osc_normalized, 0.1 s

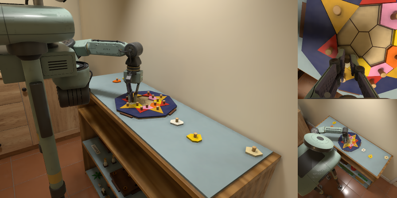R 526 62 44, 0 0 -100, 69 -73 0, 11. Base. Camera 71 -745 457, 52 75 -41, 84 -55 5

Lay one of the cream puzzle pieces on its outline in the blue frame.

[-0.002, 0.001, 0.000, 0.000, 0.000, 0.000, 0.64, 0.000, 0.000, 0.000]
